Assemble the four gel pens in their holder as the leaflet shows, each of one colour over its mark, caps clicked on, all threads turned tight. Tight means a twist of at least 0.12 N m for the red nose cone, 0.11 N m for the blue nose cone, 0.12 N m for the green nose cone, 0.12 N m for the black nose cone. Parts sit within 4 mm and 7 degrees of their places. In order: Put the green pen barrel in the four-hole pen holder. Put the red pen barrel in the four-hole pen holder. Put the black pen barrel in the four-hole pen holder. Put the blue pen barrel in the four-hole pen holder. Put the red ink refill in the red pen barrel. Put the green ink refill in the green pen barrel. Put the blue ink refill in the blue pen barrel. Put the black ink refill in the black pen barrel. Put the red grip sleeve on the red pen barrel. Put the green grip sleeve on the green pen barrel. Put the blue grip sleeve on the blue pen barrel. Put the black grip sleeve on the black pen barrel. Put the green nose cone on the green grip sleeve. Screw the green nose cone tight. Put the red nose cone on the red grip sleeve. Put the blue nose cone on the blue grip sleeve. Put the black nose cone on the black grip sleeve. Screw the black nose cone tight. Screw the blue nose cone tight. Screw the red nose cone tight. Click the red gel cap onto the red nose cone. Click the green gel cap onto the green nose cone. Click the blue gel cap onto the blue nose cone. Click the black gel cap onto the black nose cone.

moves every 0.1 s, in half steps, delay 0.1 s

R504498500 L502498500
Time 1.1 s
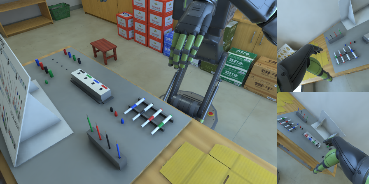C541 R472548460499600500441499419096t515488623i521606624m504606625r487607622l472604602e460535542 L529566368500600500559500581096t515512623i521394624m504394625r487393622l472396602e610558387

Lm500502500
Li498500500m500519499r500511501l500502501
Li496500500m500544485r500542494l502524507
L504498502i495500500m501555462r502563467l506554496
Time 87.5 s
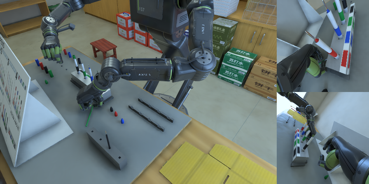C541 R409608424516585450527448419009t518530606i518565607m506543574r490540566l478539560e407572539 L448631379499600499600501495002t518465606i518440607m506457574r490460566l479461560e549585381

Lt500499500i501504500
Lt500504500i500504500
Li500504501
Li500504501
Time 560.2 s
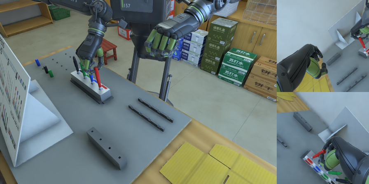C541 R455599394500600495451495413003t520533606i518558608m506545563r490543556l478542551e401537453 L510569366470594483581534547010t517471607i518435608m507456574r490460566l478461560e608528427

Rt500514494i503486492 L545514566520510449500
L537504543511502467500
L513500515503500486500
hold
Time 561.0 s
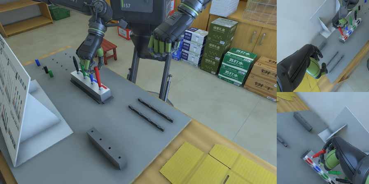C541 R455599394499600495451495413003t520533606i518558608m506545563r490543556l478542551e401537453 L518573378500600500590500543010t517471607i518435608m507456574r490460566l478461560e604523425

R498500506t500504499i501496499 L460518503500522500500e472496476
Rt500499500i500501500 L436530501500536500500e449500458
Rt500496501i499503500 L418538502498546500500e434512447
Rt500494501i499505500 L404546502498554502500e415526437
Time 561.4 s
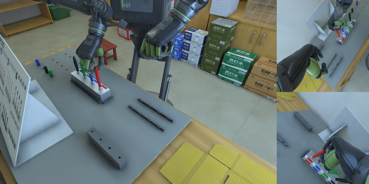C541 R455599394499600495451496413004t520533606i518559608m506545563r490543556l478542551e401537453 L510577378501600500596499529010t517471607i518435608m507456574r490460566l478461560e598523420

R500496504t499494501i499507500m500499505r500500503l500499504 L400548502500558502500e401538436
R500476504t498498500i499505500m500498507r500499504l500499503 L406544503500556502500e402542446
R496458506t498499499i499503500m500498508r500498507l501498506 L419538504498548502500
R479454514500496500500i500501500m500500506r500499504l500500503 L444526504498534502500
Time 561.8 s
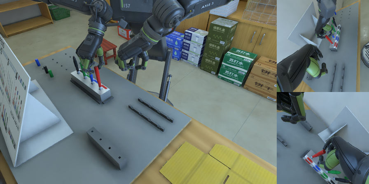C541 R455598394499600496451496413013t519527607i517566608m506543567r490542559l478541554e401536453 L489587377500600500599500488010t517471607i518435608m507456574r490460566l478461560e578530407

R456464529500490502500m500501504r500501503l500500503 L464516503500520502500
R426482546502484500500r500500502l500500502 L482506505500510500500
R403500559504480500500r500500502e410502601
R391510564504478500500m500500501e408514621
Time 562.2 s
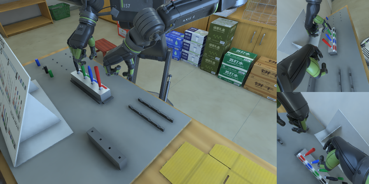C541 R446591400499600496457496410014t517527606i517567608m506543573r490542563l478540558e391533462 L480592377500600500595500470010t517471607i518435608m507456574r490460566l478461560e568535403

R391516564502476500500r500499501l501500501e422524630
R395524564502476500500r500499501e433528639
R397532562504478500500e451530637
R401540560504478500500r500500501e468534630
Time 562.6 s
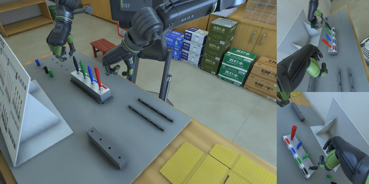C541 R422594413499600497473497404013t517527606i517567608m506543574r490540565l479540559e374537490 L480592378500600500595500470010t517471607i518435608m507456574r490460566l478461560e568535403

R403546559502476500500e482532625 L502498500
R401550556502476500500l500499500
R405554555502478500500
R420552548502482500500
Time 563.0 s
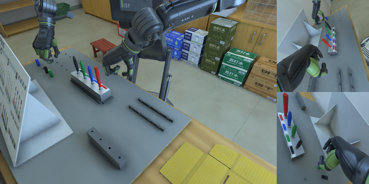C541 R401605426498600499490499401013t517527606i517567608m506543574r490540566l479539559e369544517 L480592378500600500595500470010t517471607i518435608m507456574r490460566l478461560e568535403

R439550537502486502500
R466542521502490502500
R487532509
R500518502
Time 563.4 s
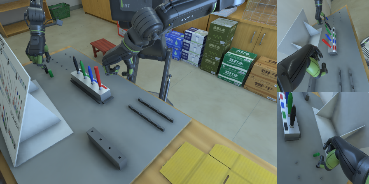C541 R387616434498600501501501400013t517527606i517567608m506543574r490540566l479539559e370547529 L480592378500600500595500470010t517471607i518435608m507456574r490460566l478461560e567535403

hold
hold
hold
R506514500498500498500
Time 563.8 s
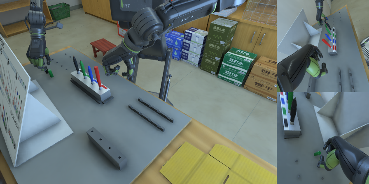C541 R386618434498600501501501400013t517527606i517567608m506543574r490540566l479539559e370548528 L480592378500600500595500470010t517471607i518435608m507456574r490460566l478461560e567535403

R508530497496500498500
R506536498
R504530500t500505500i500495500
R502516500
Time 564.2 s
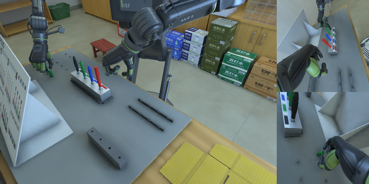C541 R387624434499600500501500400013t517527606i517567608m506543574r490540566l479539559e370548527 L480592377500600500595500470010t517471607i518435608m507456574r490460566l478461560e567535403

Ri501495500
R502498502t500502500i501495500
Ri501495500
Rt500502500i500495500
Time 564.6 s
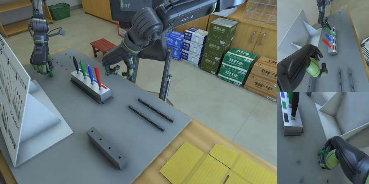C541 R387626434499600499501499400006t517532606i518561608m506543574r490540566l479539559e370549526 L480592378500600500595500470010t517471607i518435608m507456574r490460566l478461560e567535403

Rt500499500i500499499
Rt500502498i500497497m500500499r500500498l500501499
Rt501505497i501495496m500500497r500500497l501500497
Rt501506497i501494497r500500497l501501497
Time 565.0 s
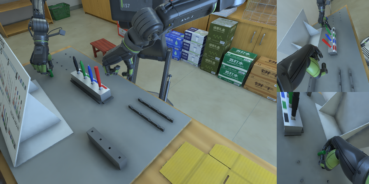C541 R387626434499600499501499400004t517532606i518558607m506543574r490540565l478539559e370549526 L480592377500600500595500470010t517471607i518435608m507456574r490460566l478461560e567535403

Rt501506498i501493498m500500497r500500497
Ri501493497m500500497r500500497l501500498
Rm500500497r500500497l500500498
Rm500500497r500500497l500500498
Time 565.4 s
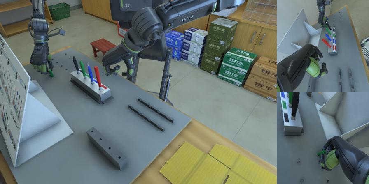C541 R387626434499600499501499400003t518533606i518558608m506544569r490540561l479540555e370549526 L480592378500600500595500470010t517471607i518435608m507456574r490460566l478461560e567535403

hold
Rm500500497r500501497l500501498
hold
Rm500500497l500501498
hold
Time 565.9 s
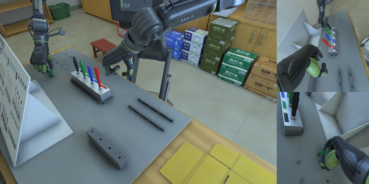C541 R387626434499600499501499400003t518533606i518558608m506544566r490541558l479541552e370549526 L480592378500600500595500470010t517471607i518435608m507456574r490460566l478461560e567535403

R502494500t500505497m500501498r499501499l500501499
R502472500
R506448500
R525432492498496500500r500502499
R550426482498490500500
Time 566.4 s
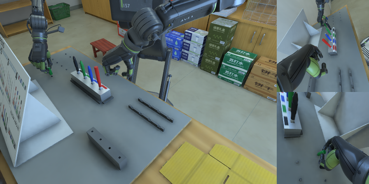C541 R387621433499600499501499400003t518533606i518558608m506545563r490542556l478542551e370548528 L480592377500600500595500470010t517471607i518435608m507456574r490460566l478461560e567535403

R579426470500482500500e495480459 Le498500500
R599426460500476498500e495472433
R608426456498476498500
R612426457498476500500
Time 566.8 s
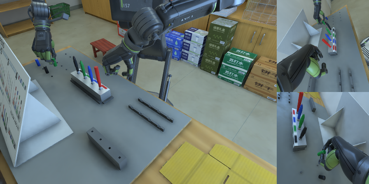C541 R402606427500600498513498401003t518533606i518558608m506545563r490543556l478542551e369544520 L480592378500600500595500470010t517471607i518435608m507456574r490460566l478461560e567535403

R610426458498474500500
R608428458498474498500
R591446463498480498500e518466419
R572470472498484500500e519474433
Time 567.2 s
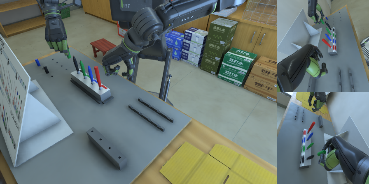C541 R425590417501600497531497405003t518533606i518558608m506545563r490543556l478542551e371538502 L480592377500600500595500470010t517471607i518435608m507456574r490460566l478461560e567535403

R543498485498490500500e511494461
R518518495e501506486
R504518502
hold
